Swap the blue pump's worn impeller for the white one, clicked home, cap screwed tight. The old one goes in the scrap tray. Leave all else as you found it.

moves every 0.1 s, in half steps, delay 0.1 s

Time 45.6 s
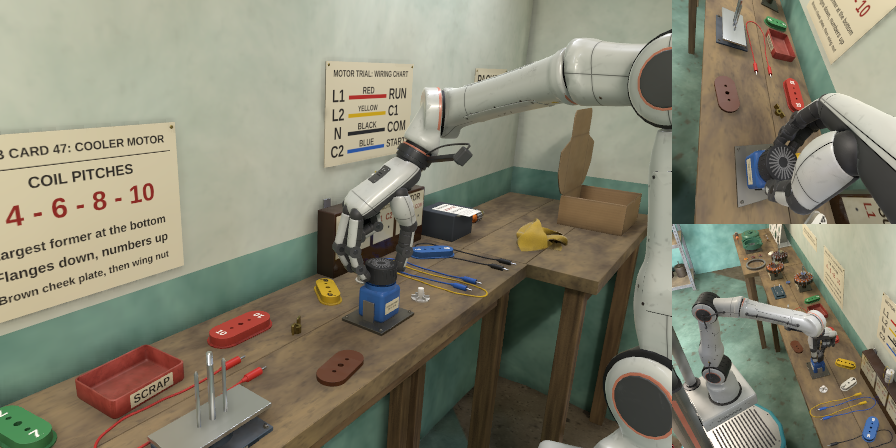C517 R521586470510599507413512452048t520530676i535600679m509600678r486561579l469559573e591501397

R504498495499408498500
R505498497498420497500
R505498497498436497500
R505498497498462497500
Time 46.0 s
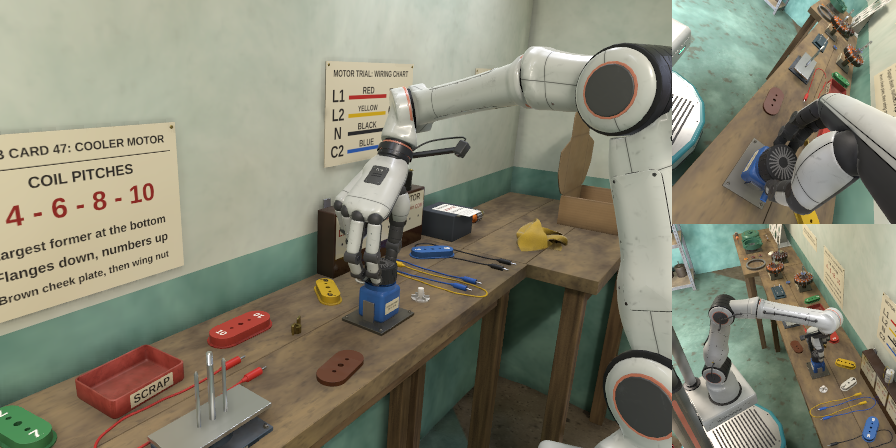C517 R521586470505599511452512413048t520530676i535600679m509600678r486561579l469559573e584505408

R503498498
R503498498501500497500
Rt508542487i496475493
Rt507537490i496478494m499482494
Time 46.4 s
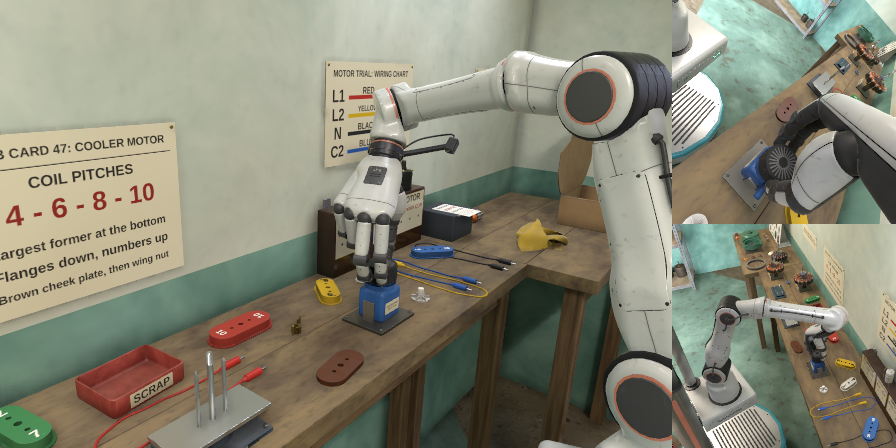C517 R521586470505599511462512408048t520530676i535600678m509600678r486561579l469559573e582506409

Rt503516497i499491498m500492498
R503496498t499500500i501500500m501500500
R503496498500504500500t500499500i501501500m501501500
R503498498500506500500t500499500i500502500m500502500
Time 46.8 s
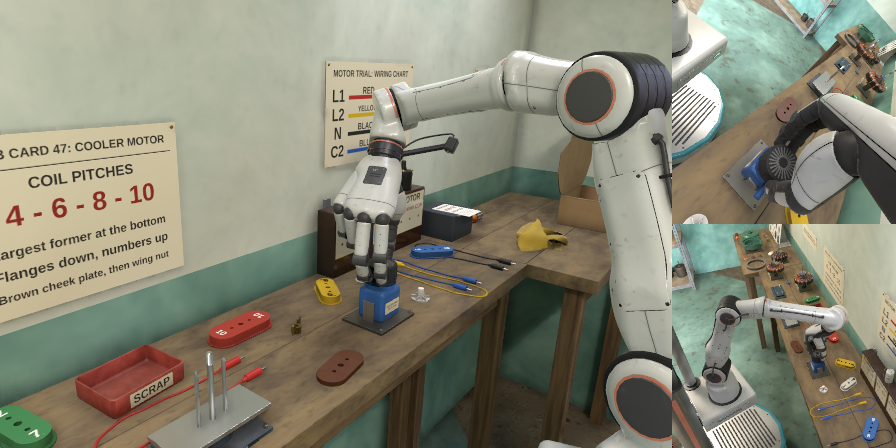C517 R521586470505599511461512409052t519528677i535602679m509602678r486561579l469559573e582506409

R502498499501522502500t501499500i500502500m500502500
R502498499502544499500t501497500i500505500m500504500r500500501l500500501
R500498500500568500500t502494500i499507500m500508500r500499502l500500504
R498498501501586502500t501496500r500497509l501497507
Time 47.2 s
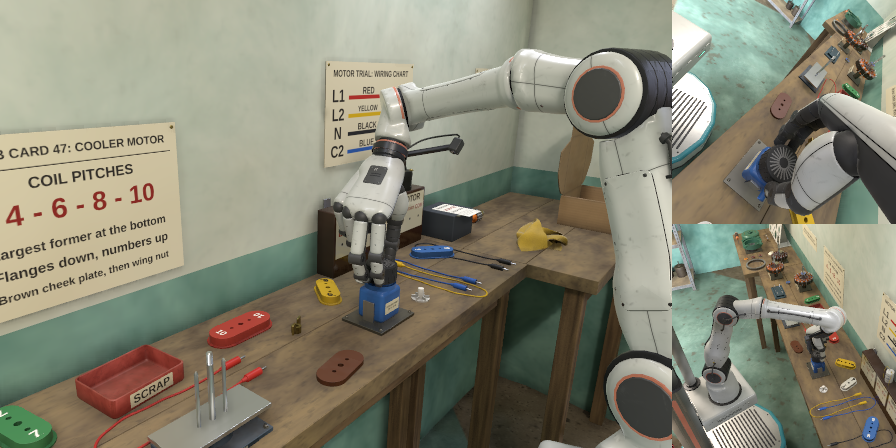C517 R521586470508599509442513420058t520526677i535606679m509605678r486561580l468559573e586504405

R499498503502592503500t501499500i499502499m500502500r500498506l501498504
R500496500502592503500r500496506l501497506
R500496500502590503500r500498505l501498504
R500498500502584503500l501498504
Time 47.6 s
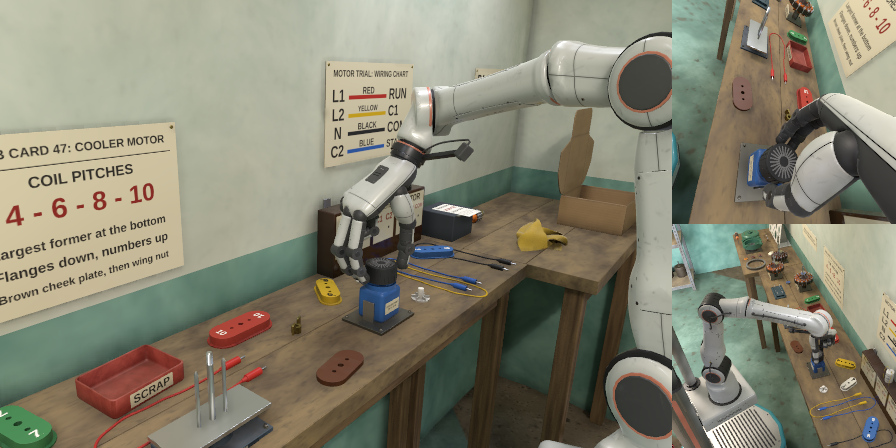C517 R521586470514599501403514481064t521524677i534609678m509609678r486556589l469556581e594500392

R500498500502578503500r500500503l501500503
R501498502502572503500r500501502
R499496503504568502500r500501502
R500498500503562501500r500501502
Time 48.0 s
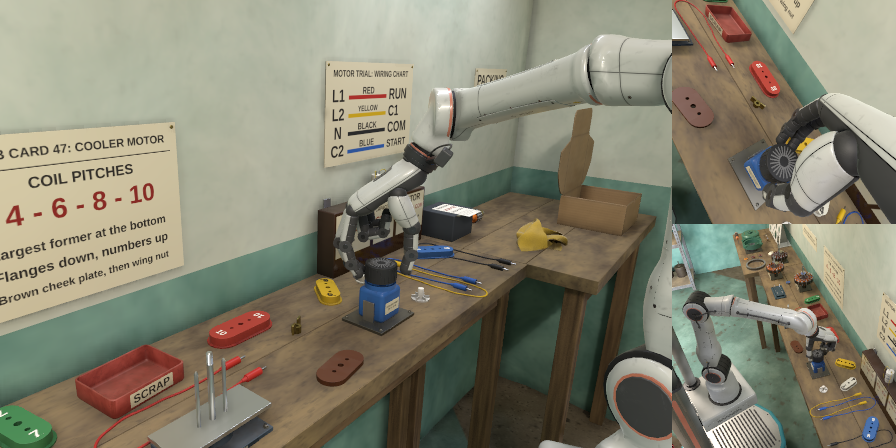C517 R522586470513599495405513529064t521524677i534609678m509609678r486556592l470555584e601499381

R500498500503560501500
R500498500502560503500
R500498500502558503500
R500498500503558501500
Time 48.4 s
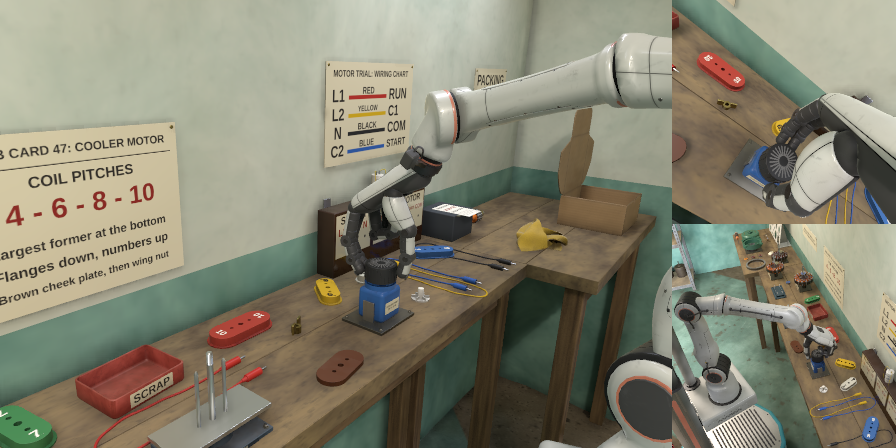C517 R521586470509599491427513567064t521524677i534609678m509609678r486557594l470556584e605500375

R498498501502556499500
R500498500500556500500
R501500502500560500500
R502500499500566500500
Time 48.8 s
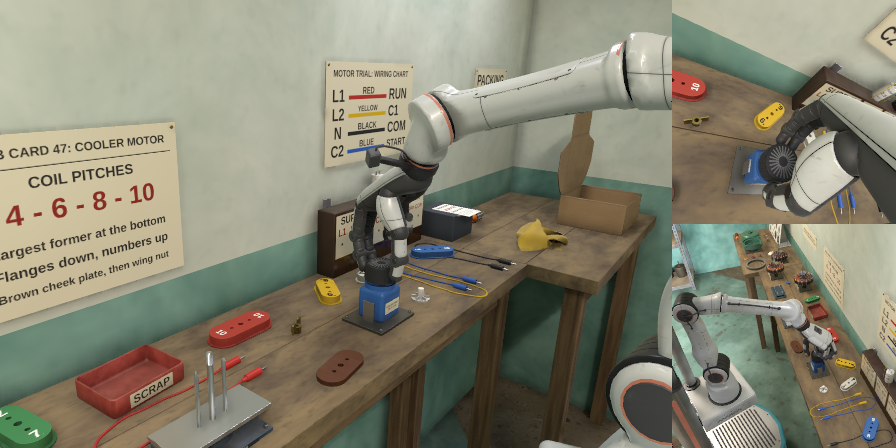C517 R522586470504599488468513594064t521524677i534609678m509609678r486557594l470556584e606500376

R502500499500568500500
R502500499500574500500
R501500497499588498500
R501500497499600498500
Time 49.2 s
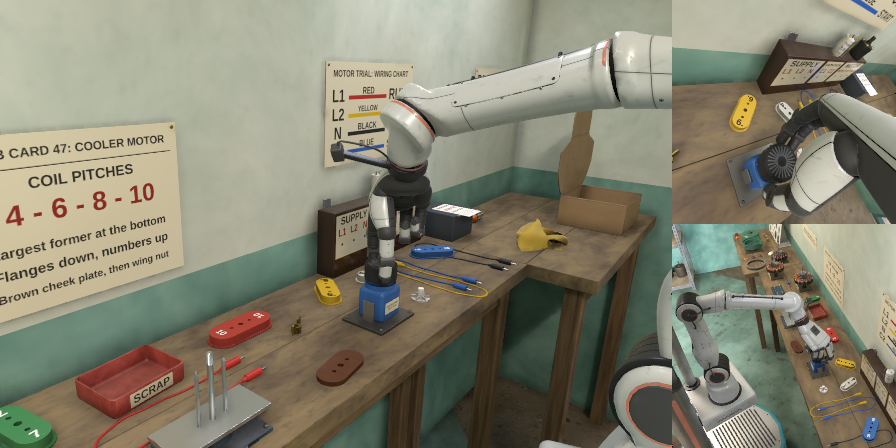C517 R522586470497599488515513598064t521524677i534609678m509609678r486557594l470556584e601499381

R501502497499608498500
R501502497496612498500
R501502497496614498500
R500502496496606498500
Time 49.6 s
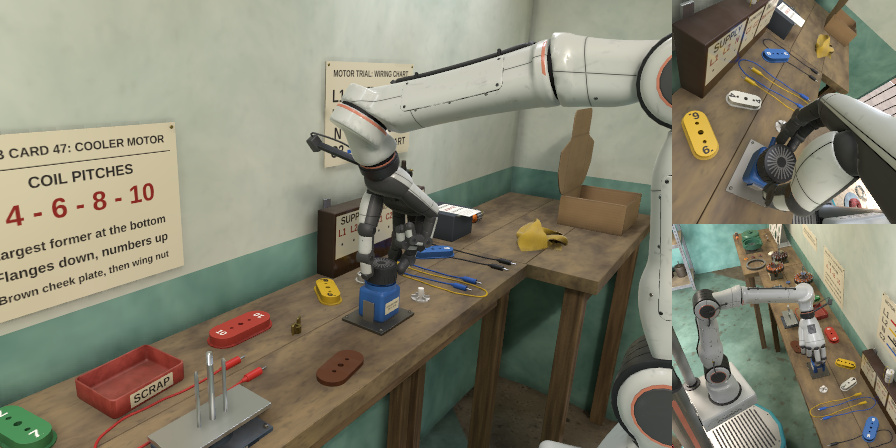C517 R522585470488599495588512547064t521524677i534609678m509609678r486557594l470556584e585501393

R500502496497584499500
R501502497497560499500t500504500i500497500m500496500
R501502497497532499500t500505500i500495500m500495500
R500502500497510499500t500505500m500495500
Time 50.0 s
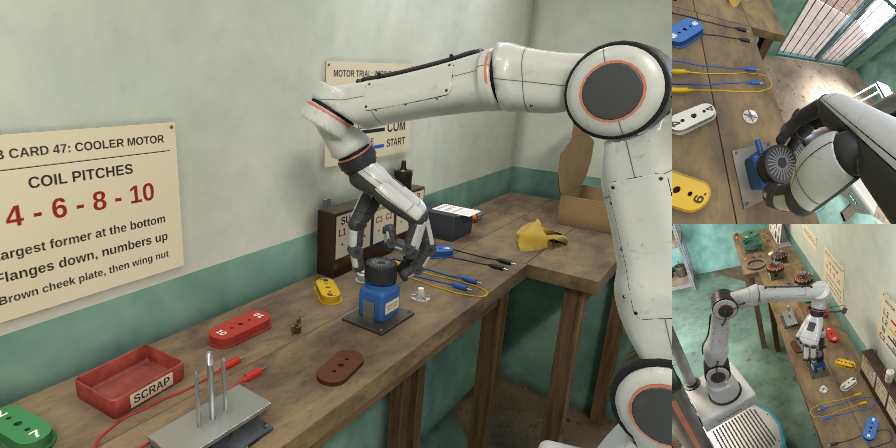C517 R522586470488599500599512503060t521526677i534607678m509607678r486557594l470556584e577504400

R502500499498502501500t500504500i500496500m500495500
R502500499500502500500t500499500i500496500m500495500
R502498499500502500500i500496500m500494500
R502498499500494500500t501511498m500495498r500500499l500500499
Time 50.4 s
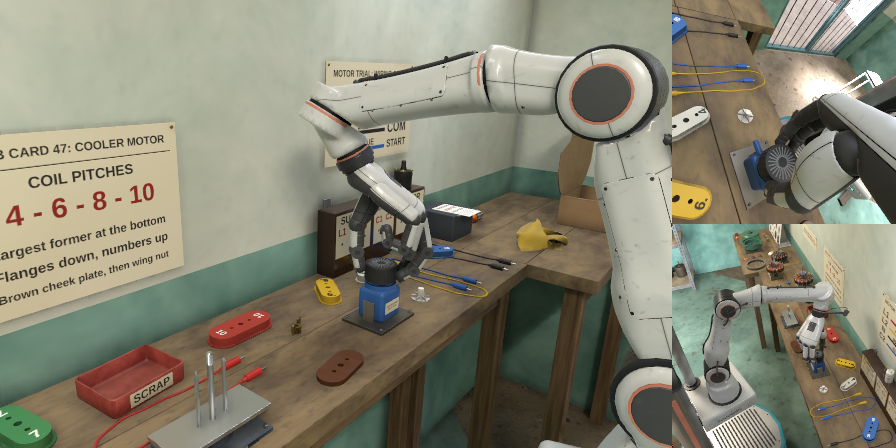C517 R522586470488599500599512500054t521527677i534602678m509601679r486557594l470556584e577505400

R500500500500472500500t503528494i498489497m499488495r500500496l500501497
R500498500500446500500t504542488i498482495m499482492l501500496
R501498502501416502500t504542488i498480495m499480493r500500496l501501496
R502496503501396502500t503542487i498479495m500479493r500500496l501501496
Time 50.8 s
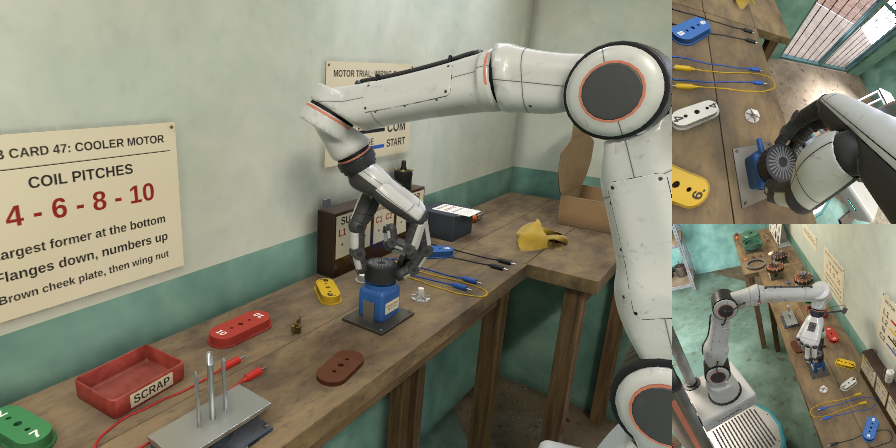C517 R522586470489599495592512538049t521531676i534601677m508600677r486557590l470556581e582502395

R499496503501386502500r500500496
R498496501503384501500r500501496l500501497
R498496501504390502500m499479493r500501496l500501497
R497496499502398503500
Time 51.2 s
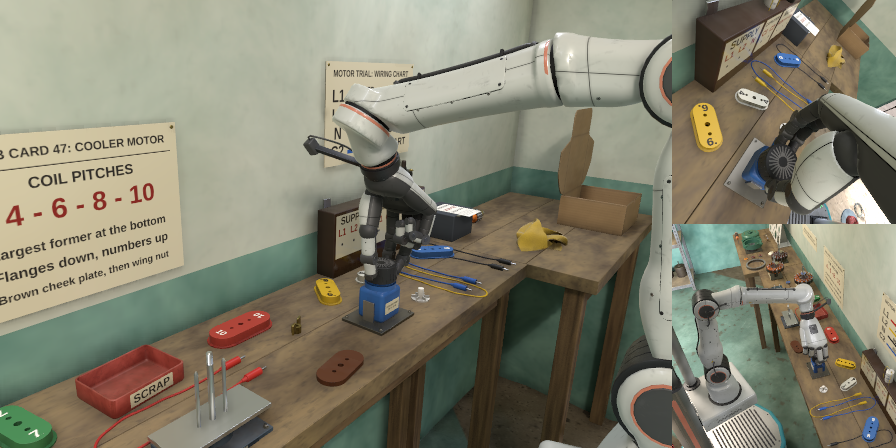C517 R522586470497599488541512590049t521531676i535601677m509600678r486557585l470558577e598499383

R497496499502414503500r499501496l500501497
R497496499502424503500
R499496498500430504500
R499496498500436504500r500502498l500501498
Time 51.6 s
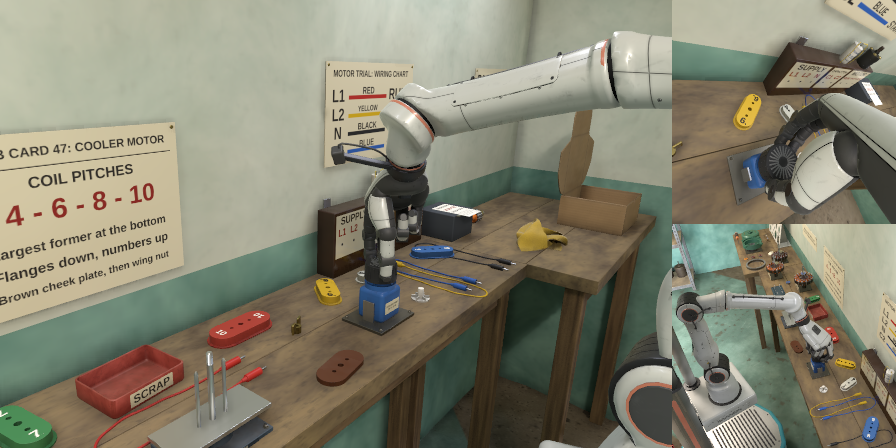C517 R521586470504599488479513597049t521531676i534601678m509601678r486558581l469559574e605500376

R499496498499440503500
R499496498499442503500
R498496497499442503500
R498494497499444503500
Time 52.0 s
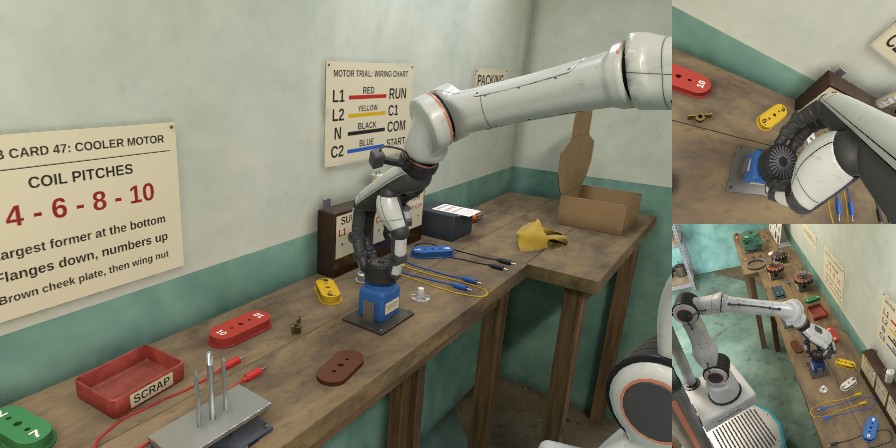C517 R521586470509599491438513577048t521531676i534602678m509601678r486560580l469560572e605500375

R498494497499444503500
R498494497499442503500
R498494497498444501500
R498494497498440501500
